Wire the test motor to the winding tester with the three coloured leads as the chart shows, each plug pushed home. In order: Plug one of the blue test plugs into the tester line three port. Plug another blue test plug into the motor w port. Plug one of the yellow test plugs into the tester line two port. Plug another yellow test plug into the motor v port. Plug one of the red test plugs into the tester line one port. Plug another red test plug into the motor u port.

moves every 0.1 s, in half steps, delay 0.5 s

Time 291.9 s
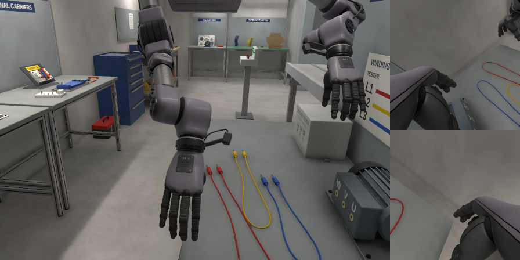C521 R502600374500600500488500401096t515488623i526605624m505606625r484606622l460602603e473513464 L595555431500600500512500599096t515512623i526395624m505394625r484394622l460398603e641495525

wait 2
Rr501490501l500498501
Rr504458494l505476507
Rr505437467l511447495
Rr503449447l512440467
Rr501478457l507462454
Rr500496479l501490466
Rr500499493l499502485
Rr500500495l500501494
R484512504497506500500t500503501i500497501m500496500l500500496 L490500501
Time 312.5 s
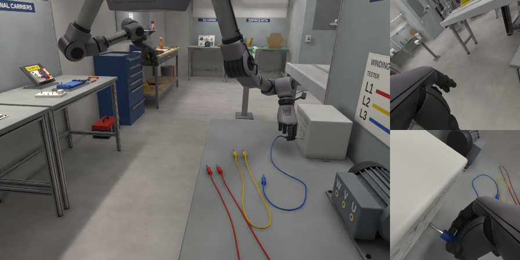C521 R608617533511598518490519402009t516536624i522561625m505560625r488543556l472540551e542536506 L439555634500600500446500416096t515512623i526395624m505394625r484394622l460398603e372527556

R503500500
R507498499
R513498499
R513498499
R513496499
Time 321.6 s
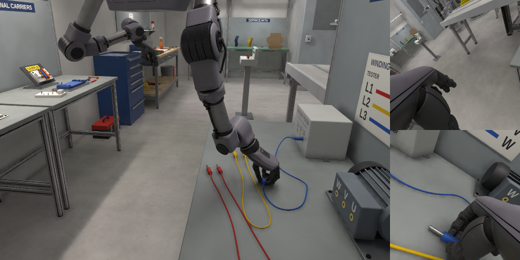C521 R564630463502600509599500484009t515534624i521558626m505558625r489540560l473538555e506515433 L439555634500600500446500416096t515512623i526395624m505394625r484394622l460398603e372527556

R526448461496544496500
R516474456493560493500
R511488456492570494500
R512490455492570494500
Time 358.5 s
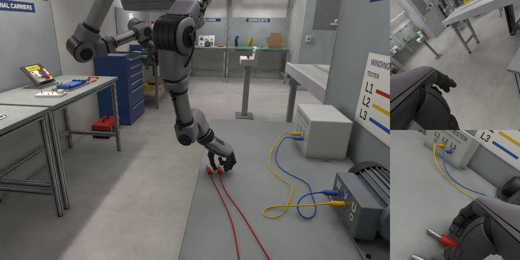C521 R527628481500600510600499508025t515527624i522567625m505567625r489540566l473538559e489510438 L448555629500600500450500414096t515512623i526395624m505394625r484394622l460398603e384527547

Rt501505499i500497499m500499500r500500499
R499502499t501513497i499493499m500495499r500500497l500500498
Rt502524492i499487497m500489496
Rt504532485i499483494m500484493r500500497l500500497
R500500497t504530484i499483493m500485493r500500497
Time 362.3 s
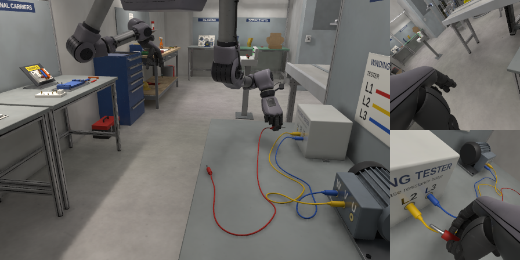C521 R593610547510598519518517403009t516537622i522561625m505561624r488543556l472540551e532541507 L448555629500600500450500414096t515512623i526395624m505394625r484394622l460398603e384528547

R504504501
R501502499501500501500
hold
hold
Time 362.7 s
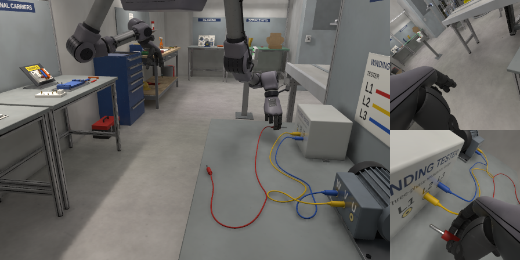C521 R600615562513598518493519402009t515537622i522561625m505561624r488543556l472540551e544535524 L448555629500600500450500414096t515512623i526395624m505394625r484394622l460398603e384527547

hold
R513500499500502500500
R528500498
R541498497499502499500
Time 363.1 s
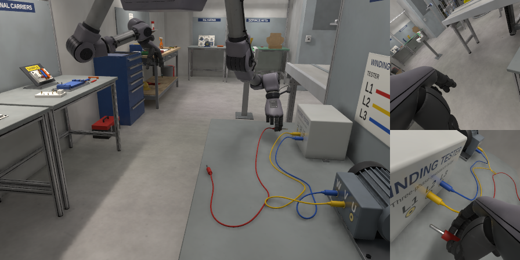C521 R601617562513598518492519402009t515537622i522561625m505561624r488543556l472540551e545534525 L448555629500600500450500414096t515512623i526395624m505394625r484394622l460398603e384527547

R541498497
R533500496
R527500496
R520500498
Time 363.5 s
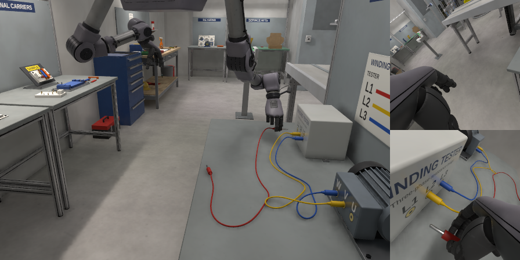C521 R602617562513598518491519402009t515537622i522561625m505561624r488543556l472540551e546534525 L448555629500600500450500414096t515512623i526395624m505394625r484394622l460398603e384527548

R517500497
hold
hold
hold
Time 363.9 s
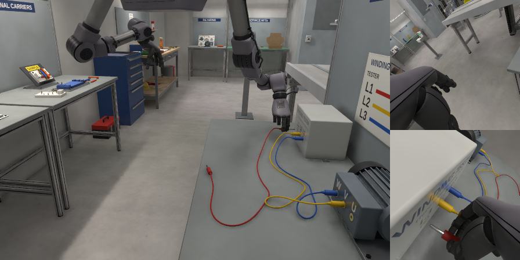C521 R610617561513598517490518402009t515537622i522561625m505561624r488543556l472540551e552531528 L448555629500600500450500414096t515512623i526395624m505394625r484394622l460398603e384527548

R506498500
R513498499
R516496499
R516496499
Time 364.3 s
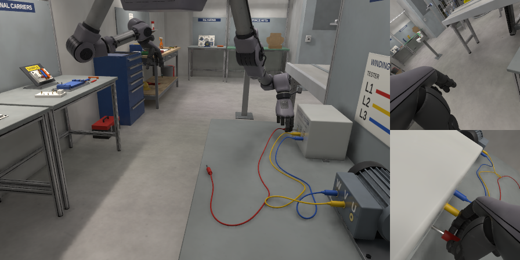C521 R613617560513598517490518402009t515537622i522561625m505561624r488543556l472540551e555529529 L448555629500600500450500414096t515512623i526395624m505394625r484394622l460398603e384527548

R518496499
R523494500
R523494500
R524494499
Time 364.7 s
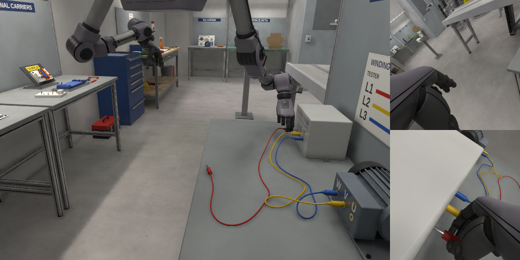C521 R614617560513598517490519402009t515537622i522561625m505561624r488543556l472540551e556529530 L448555629500600500450500414096t515512623i526395624m505394625r484394622l460398603e384527548

R527492499
R530492499
R534492498
R534492498500500497500t506529486
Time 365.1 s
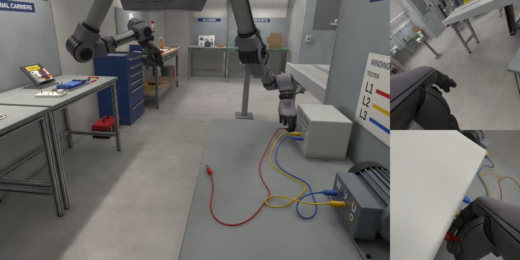C521 R616617560513598517490518402009t515537622i522561625m505561624r488543556l472540551e558527531 L448555628500600500450500414096t515512623i526395624m505394625r484394622l460398603e384527548

hold
hold
hold
R510494499
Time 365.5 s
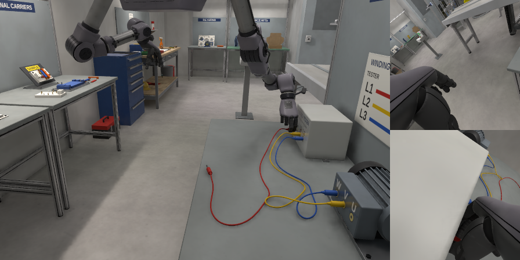C521 R617617560512598517490518402009t514537622i522561625m505561624r488543556l472540551e560525532 L447555628500600500450500414096t515512623i526395624m505394625r484394622l460398603e384527548

R501498499t508530485
R499500499
R496500499
hold
